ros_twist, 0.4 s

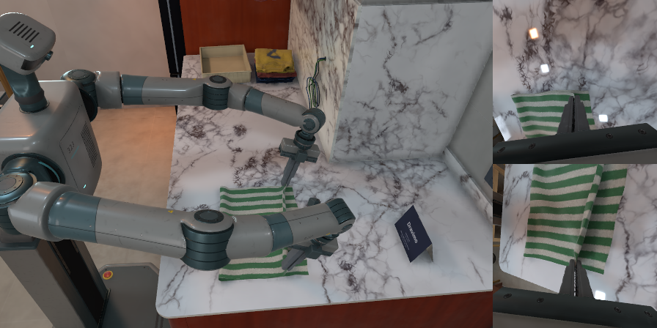R 691 -212 38, -39 9 -92, 92 -1 -39, 4. L 729 129 38, -29 -9 -95, 96 -1 -29, 2. Base. Camera 548 -807 959, 3 75 -66, 100 -5 -1

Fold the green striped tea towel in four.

right_twist: {linear: {x: 0.010, y: 0.000, z: -0.011}, angular: {x: -0.02, y: 0.03, z: 0.01}}
right_gripper: {position: 0.005}
left_twist: {linear: {x: 0.010, y: 0.000, z: -0.012}, angular: {x: 0.02, y: 0.01, z: 0.00}}
left_gripper: {position: 0.000}
cmd_vel: {linear: {x: 0.000, y: 0.000}, angular: {z: 0.000}}
